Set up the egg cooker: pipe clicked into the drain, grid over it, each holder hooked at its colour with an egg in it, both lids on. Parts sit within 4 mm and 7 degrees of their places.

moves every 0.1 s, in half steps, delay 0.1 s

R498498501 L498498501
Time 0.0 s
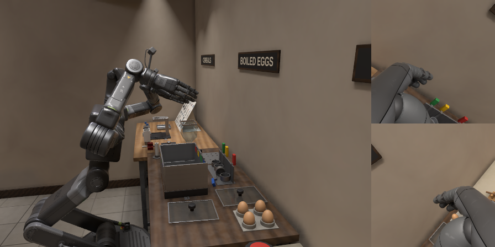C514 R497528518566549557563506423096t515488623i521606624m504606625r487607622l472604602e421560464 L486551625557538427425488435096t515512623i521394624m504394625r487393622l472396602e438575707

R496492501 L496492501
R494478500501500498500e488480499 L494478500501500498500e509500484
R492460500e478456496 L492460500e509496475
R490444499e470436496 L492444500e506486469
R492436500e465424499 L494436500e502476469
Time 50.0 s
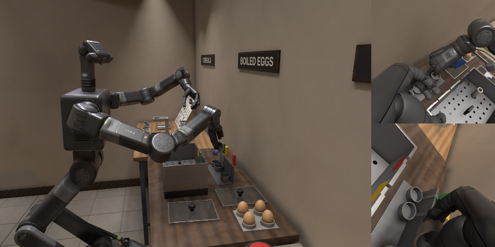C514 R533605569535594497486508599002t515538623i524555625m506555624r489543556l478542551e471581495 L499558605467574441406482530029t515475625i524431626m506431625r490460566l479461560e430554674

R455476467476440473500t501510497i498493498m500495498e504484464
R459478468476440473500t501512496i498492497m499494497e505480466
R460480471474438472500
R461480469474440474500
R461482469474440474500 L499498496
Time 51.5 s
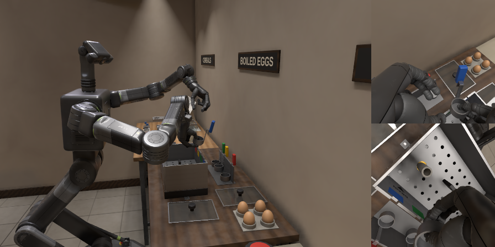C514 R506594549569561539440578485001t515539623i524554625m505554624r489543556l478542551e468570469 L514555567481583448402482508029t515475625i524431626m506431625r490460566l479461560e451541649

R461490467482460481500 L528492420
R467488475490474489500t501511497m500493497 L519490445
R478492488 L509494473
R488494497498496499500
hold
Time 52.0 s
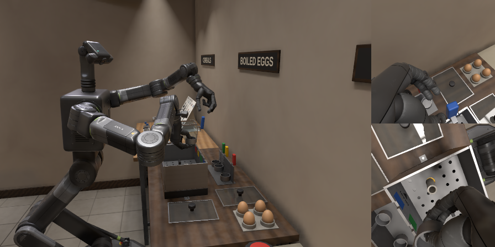C514 R500592544566558548452581467001t515539623i524555625m506554624r489543556l478542551e465569462 L518554554483585450402483504029t515475625i524431626m506431625r490460566l479461560e455538637

hold
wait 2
R498498501
R499498504 L497498503
hold
Rm500492496
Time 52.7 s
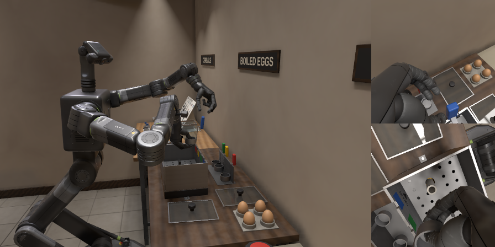C514 R500592544566558548452581467001t515539623i524555625m506554624r489543556l478542551e466569462 L518554554483585450402483504029t515475625i524431626m506431625r490460566l479461560e455538638

R498498501501500498500
hold
hold
L493502494503496497500
L489510487505494495500
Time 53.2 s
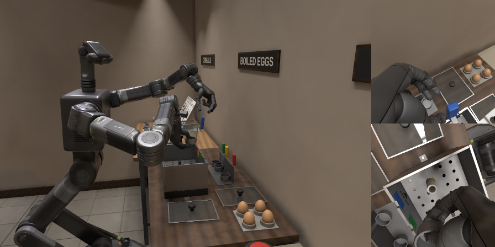C514 R500592544566558548452582467001t515539623i524555625m506554624r489543556l478542551e465569462 L518554554484585450401483504029t515475625i524431626m506431625r490460566l479461560e455538638

L487518480508492494500
L488526476508492494500
L490530477
L491534479502498499500
L494532484
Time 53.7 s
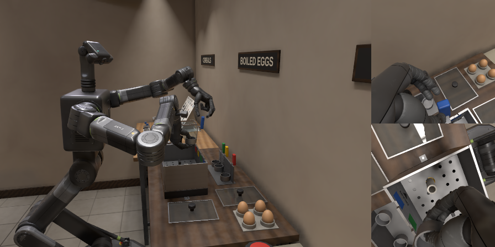C514 R500592544566558548452582467001t515539623i524555625m506554624r489543556l478542551e465569462 L516561549489588454401487498029t515475625i524431626m506431625r490460566l479461560e456539636

L493528486
L496516493
Rt502510497m499491495
hold
Lt500495500i500503500m500502500
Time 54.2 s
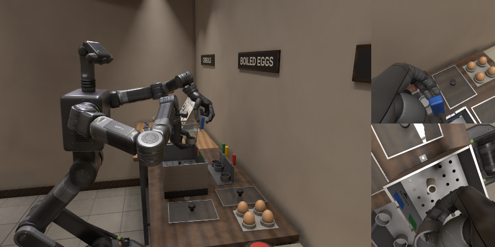C514 R500592544566558548452582467001t515538624i524555625m505554624r489543556l478542551e465569462 L516565547489588454401487498029t515475625i524431626m506431625r490460566l479461560e457541635

Lt500493500i500505500m500505500
Lt500493500i500505500
Lt500494500i500506500m500505500
Lt500495500i500506500m500505500
Lt500495500i500506500m500505500
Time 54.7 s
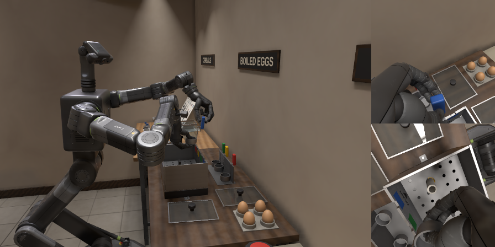C514 R500592544566558548452582467001t515538624i524555625m505554624r489543556l478542551e465569462 L516565547489588454401487498013t515466625i524438626m506438625r490460566l479461560e457541635

Lt500495500i500506500m500505500
Lt500495498i500503499m500502499
L496498501t501486495i499506497m500505497r500499498l500500498
Lt502478490i498510495m499508495r500500497l501500497
Lt503476490i498511495m499510495
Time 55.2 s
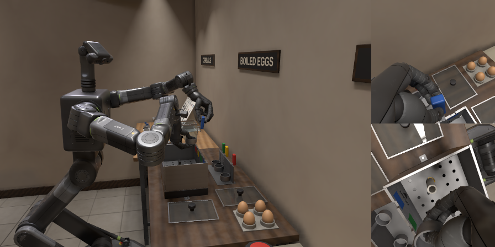C514 R500592544566558548452582467001t515538624i524555625m505554624r489543556l478542551e465569462 L515565547489588454401487498009t515464624i524440625m506440625r490460564l479461558e457541635

Li498512496r500500497l501499497
Lt503478492r500500497
Ll501500498
Lr500500497l500500498
hold
Rt500505498i499496498m500496497 Lt503480492i497511496r500499497l500500498
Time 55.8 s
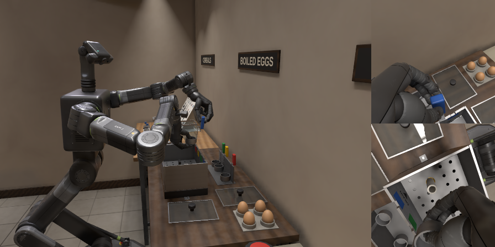C514 R500592544566558548452582467001t515538624i524555625m505554624r489543556l478542551e465569462 L515565547489588454401487498009t515464624i525441625m506440625r490460559l479460554e457541635

Rt500501500i500499500m500499500 Lm500509496l500499498
Rt500499500i500501500m500501500 Lt502481493i498510497m500508497
Rt500498500i500502500m500502500 Lt502482494r499499499
Rt500498500i500502500m500502500 Ll500499499
Rt500497500i500503500m500503500 Lr499499499
Rt500491500i500510500m500509500r500498503l501498502 Lt502483493r500499499l500499499
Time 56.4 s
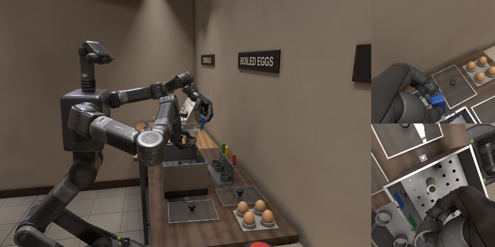C514 R500592544566558548452582467007t515536624i524557625m505557624r489543556l478542551e465569462 L515565547489588454401487498009t515464625i524441626m506440625r490459557l478459552e457541635

Rt500486501i500515500m500515501r500499503l500499503
Rt500486501i500514500m501515501r500498506l501498506 Lr500499499
Ri500509500
Rl500500503
Rr500500502l500500502
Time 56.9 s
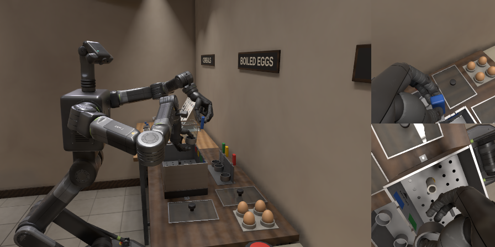C514 R500592544566558548452582467038t515520625i524574625m506573625r490541562l478539557e465569462 L515565547489588454401487498009t515464624i524441626m506440625r490457556l478458551e457541635

Rr500500502
hold
Rr500500502l501500501
Lt503483494i498509497r500499500
R496494501t500495500i500505500m500505500
R490490497t500494500i500506500m500506500r500499501
R484482491m500506500
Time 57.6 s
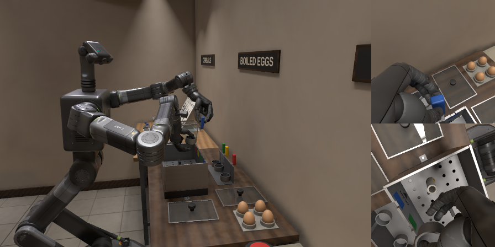C514 R500592544566558548452582467044t515517625i524577625m506576625r490541565l479539559e465568462 L515565547489588454401487498009t515464624i524441626m506440625r490457556l478458551e457541635

R479478486
R476472483m500501500
R472468482
R468462479e493470479
R465458476e491456473
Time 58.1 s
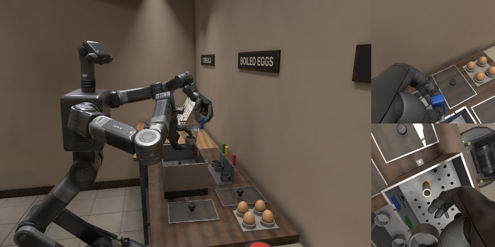C514 R495586540566558548452582467052t515513625i524580625m506580625r490540566l479539559e464565458 L515565547489588454401487498009t515464624i524441626m506440625r490457556l478458551e457541635

R476470473500502500500e486460467
R498494468502504501500
R523518463510514503500 L499508496501498498500
R540530453519532505500 L500526485501492496500
R545534448529546508500 L499548473500484492500
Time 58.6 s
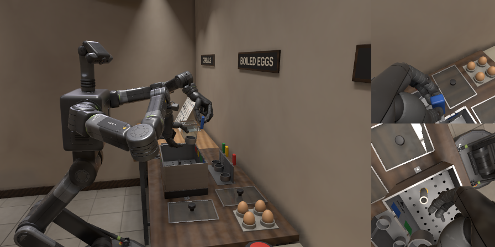C514 R494584532568557546450582474052t515513625i524580625m506580625r490540566l479539559e458562449 L516566546490588454401487497009t515464624i524441626m506440625r490457556l478458551e457542634

R546534446533554509500e448534449 L497564464500476485500
R543534449535556509500 L498566462498476485500
R540532453535558507500 L499556466497480487500e510520472
R539530457533558507500 L501536480498488493500
R536530458533556507500 L498516491
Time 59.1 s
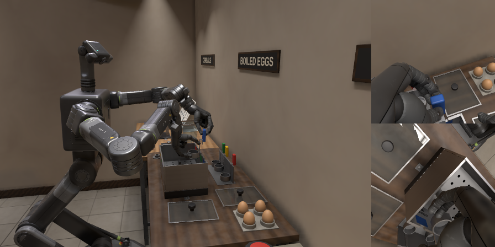C514 R505592519581551527443579521052t515513625i524580625m506580625r490540566l479539559e446568439 L517580538506588453402497481009t515464624i524441626m506440625r490457556l478458551e459547629

R538528460535556507500
R536528460535556507500
R537528462535556509500
R535528462535556509500
R537528464535556507500 Lt504483494i498510496
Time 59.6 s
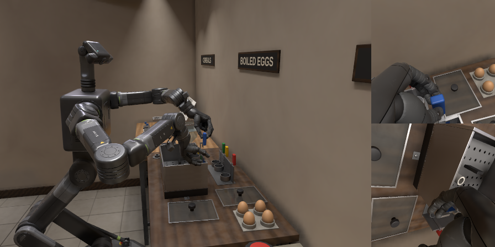C514 R515600508585553503459563566052t515513625i524580625m506580625r490540566l479539559e439571434 L516582537507588452402497480009t515464624i524441626m506440625r490457556l478458551e459547629

R537528464535556507500
R537526464533556507500
R537528462533556509500
R537528462535558507500
R539528463535556507500
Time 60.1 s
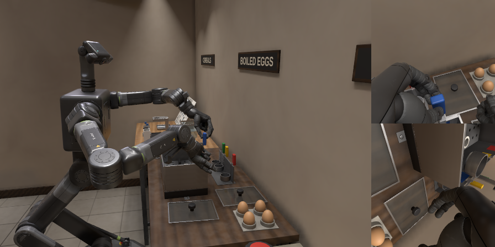C514 R524607497577561481493538592052t515513625i524580625m506580625r490540566l479539559e435575433 L517581537507588452402497480009t515465624i524441625m506440625r490457556l478458551e459547629

R540528461535558507500
R542528460533556507500
R542530460533556507500
R543530458535556507500
R545530454535556507500
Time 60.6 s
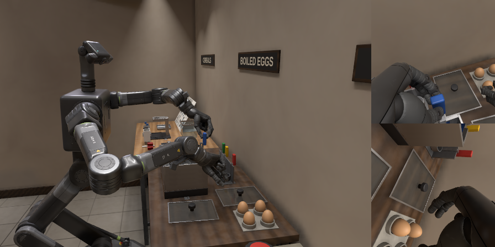C514 R533616487560573468536511593052t515513625i524580625m506580625r490540566l479539559e435581435 L517581537507588452402497480009t515465624i524441625m506440625r490457556l478458551e459547629

R547534450535556509500
R549536449533556509500
R548542451531554508500
R545540456526542505500
R536534466514524502500
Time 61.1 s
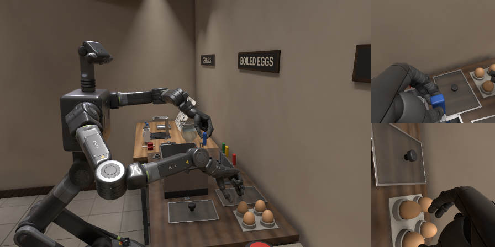C514 R544626475539586468573492568052t515513625i524580625m506580625r490540566l479539559e438588442 L517582537507588453402497480009t515465624i524441625m506440625r490457556l478458551e459547629

R523522477
R509508490
hold
hold
R498496501500500500500
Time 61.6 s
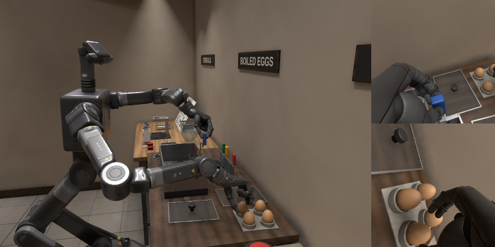C514 R548630470537588469578490562052t515513625i524580625m506580625r490540566l479539559e439589443 L516581537507588452402497480009t515465624i524441625m506440625r490457556l478458551e459547629

hold
L499498502
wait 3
R505508495 L507510504501498498500t502485495i498509497m500506497
R511520489 L517524507t502486496i498508497
R516532486 L517540507500498500500
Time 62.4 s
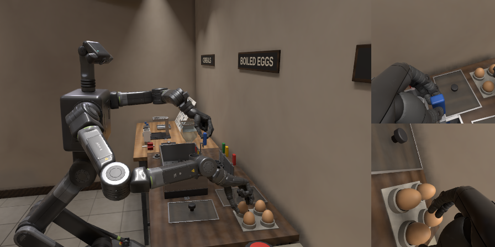C514 R549631470537588469578490562052t515513625i524580625m506580625r490540566l479539559e440590444 L518583537508588453402498479009t515465624i524441625m507440625r490457556l478458551e459549629

R516532488500500500500 L511546505t502487496m499505498
R513532489 L504550501499500502500i499507498
R508526492t500503500i500497500m500497500 L501546502499500502500m499504499
R503514495t500509500i500492500m500492500 L503536503499500504500
Rt500512500i500488500m500488500 L505524503499500504500
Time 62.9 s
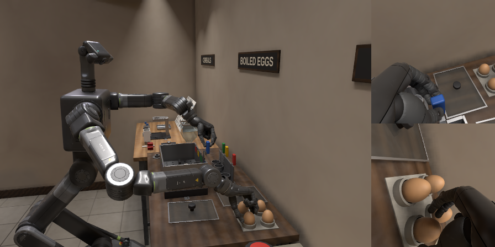C514 R552639467536588469578490562050t515514625i524579625m506579625r490540566l479539559e442592447 L520594538507588453402496479010t515465625i523441626m506440625r490457556l478458551e459556628

R499496502t500512500i500488500m500488500 L503516503m500505498e499506496
Rt500505500i500494500m500488500 L499516502e499504498
Rt501504498i499498499m500500499 L499518502t502488496e502504494
Rt501510497i499498498m500500498r500500498l500500499 L499518502
Rt502516496i499496498m500499497r500500497l501500497 L496514501501500496500
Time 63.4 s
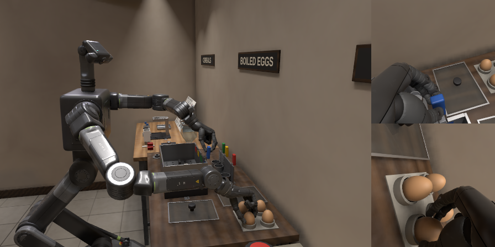C514 R553639467536588469578490562036t514520625i524571626m506569626r490540566l479539559e442591447 L521599538505588452402494479009t515465624i524441626m506440625r490457556l478458551e459557628

Rt502514497m500496498 L492512500500500492500
R498496501i499493499r500500497 L489512501501500490500
Rr500500497l501500498 L489510501501500490500
Rl500500498
Rr500500497l500500498
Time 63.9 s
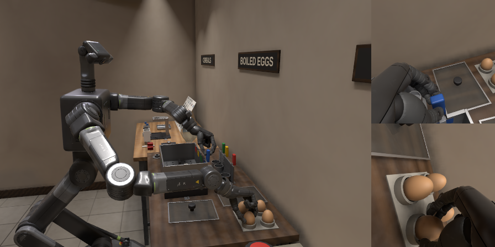C514 R553639466536588469578490562035t515522624i524572625m507571625r490540562l479539556e442591447 L520602538511588453402501479009t515465624i524441626m506440625r490457556l478458551e458559629

Rt501511498r500501497l500500498
hold
Rr500501497l500501498
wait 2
R498478501r500501499l500501499 Lt500494499i499504499m500502499
R497458503 Lt499500500i500501500m500501500
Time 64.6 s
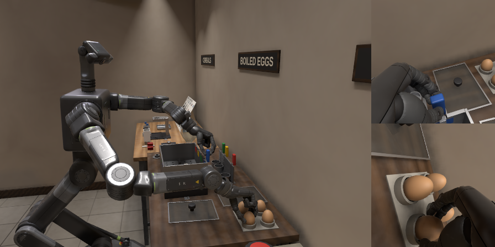C514 R553639466536588469578490562035t515522624i524572625m507571625r490541557l478540552e442591447 L520602538511588453402501479009t515465624i524441626m506440625r490457556l478458551e458559629

R490436514 Lt500501500i500499500m500499500
R478432527r500501499l500501499 L496498501t500502500i500498500m500498500
R460430549500498500500 L496480501t500502500i500498500m500497500
R444434568502494501500 L497456503t500503500i500497500m500497500
R435438580499488502500 L500432516t500506500i500494500m500495500r500502504l500501503
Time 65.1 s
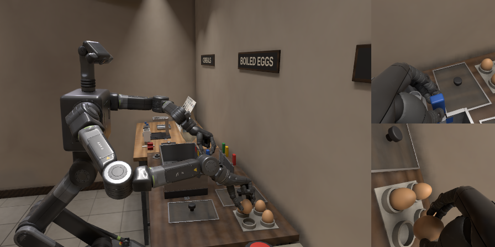C514 R548625473537588469577490563035t515522624i524572625m507571625r490542556l478542551e440588442 L520601538511588453402501479015t515468625i524438626m506437625r490457556l478458551e458558629

R432440583499484502500 L505424535t500502500i500499500m500500499r500501503e496458524
R432442583499480502500 L515436568t500506500i500495500m500496500r500502507l501502506e488462546
R434442582501478502500 L524456596i500497499r500500504l500501503e478474565
R434442582501476502500 L534490613502502501500r500500504l500500503
R434440584502476501500 L541512617m500498500r500500502l500500502
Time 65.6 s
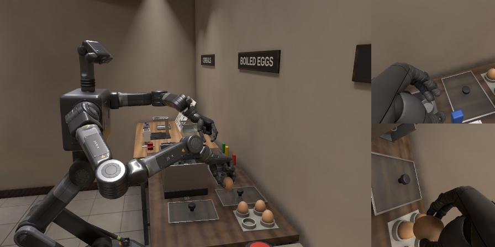C514 R533612492540588475567490573035t515522624i524572625m507571625r490542556l478542551e438585440 L524588551511588453402501479027t515474625i524432625m506432625r490459562l478460556e455551641

R432444583500476500500 L543530615r500500502
R433444581499476502500 L543532615500502500500
R431446585499476502500 L543532615r500500502l501500501e475514545
R435450586501476502500 L542530615499504502500r500501501
R432464589501476502500 L542532615r500501501
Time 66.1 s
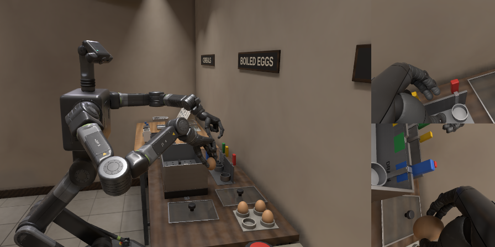C514 R518599513544588483552491585035t515522624i524572625m507571625r490542556l478542551e442584442 L535595578509588454402501481029t515475625i524431625m506431625r490459565l478460558e449555653

R432478589501478502500 L542536615502502501500r500501501l500501501
R438506585500482500500 L541540610
R452532572500488500500 L534540603
R478562552 L526536580
R505574535 L518528557
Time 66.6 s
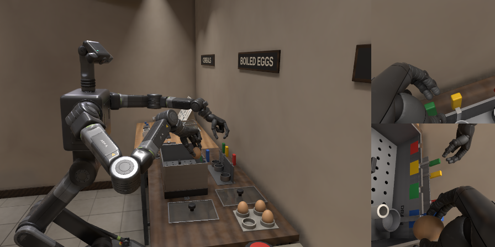C514 R505600532545589490539491592035t515522624i524572625m507571625r490542556l478542551e446589450 L545604604508588454402500483029t515475625i524431625m506431625r490460566l478461559e445561657

R522568516 L509516527
R523548508t500512498r499501500 Le501498498
R514524502 L498498499
hold
hold
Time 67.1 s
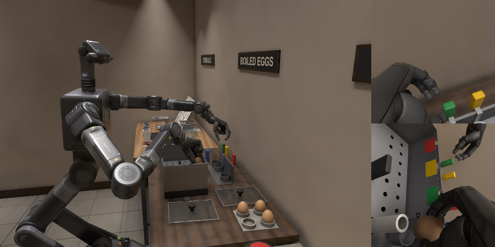C514 R508612536545589491538491592034t515522624i524571625m507570624r490543556l478542551e445594452 L547607609508589454402500483029t515475625i524431625m506431625r490460566l478461559e445562657

hold
R502498499
hold
hold
L499498498
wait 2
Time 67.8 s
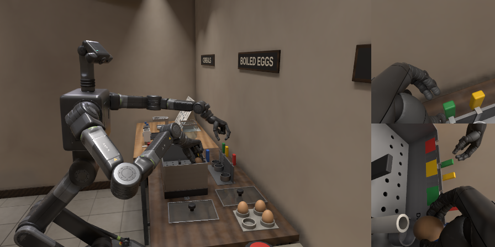C514 R508612536545589491538490592034t514521624i524571625m507570624r489543556l478542551e445594452 L547607609508589454402500482029t515475625i524431625m506431625r490460566l478461559e446562657

hold
R503510497 L500508494500502500500
R503520495499502502500 L502522486498504499500
R504528493 L503534480
R503526495 L504536478498504499500
R503524497 L503530482500504500500
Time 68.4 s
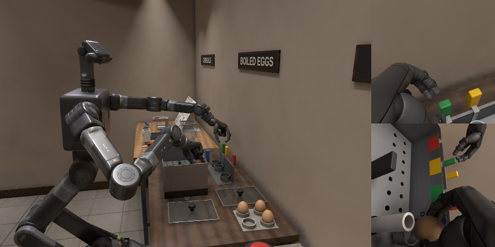C514 R508616535544589491538490592034t514521624i524571625m507570624r489543556l478542551e443595451 L548612606507588453401500484029t515475625i524431625m506431625r490460566l478461559e447565654

R502522499 L502526484500504500500t500496500i500502500m500503500
R502524499 L500514492t500494500i500504500m500505500
R502522499 L499506496m500505500
R502514499 Lt500495500i500504500m500505500
Li500504500m500504500
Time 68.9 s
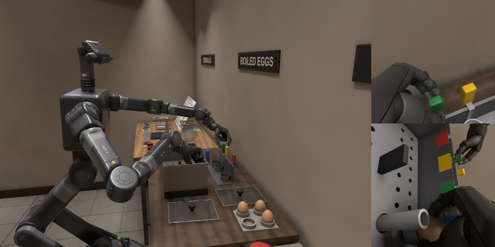C514 R509622535544589491538490592034t514521624i524571625m507570624r489543556l478542551e441597451 L548616603507588453401500486020t515470625i524435625m506436625r490460566l478461559e447567652

Lt500499500i500499500m500501500
Lt500495498i500502499m500502499r500500499l500500499
Lt500497500i500501500m500502500r499500500l501500500
Rt502513498i500494499m499497500 Lt500496500i500503500m500505500r499500500
Lt500502501i500503501m500499501
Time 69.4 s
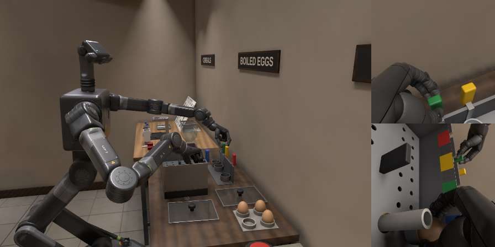C514 R509622535544589491538490592034t514521624i524571625m507570624r489543556l478542551e441597451 L548616603507588453401500486013t515466624i524438625m506439625r490460566l479461559e447567652

Lt500502500i500504501m500499500
Li500505500r501500500
Lt500493498i500501499m500504499
Lt501488497i499502498m500506498r500500497l500499498
Rt502509498i499495499m499498499 L499496502t501485496i499504498m500508497r500500497l500500497
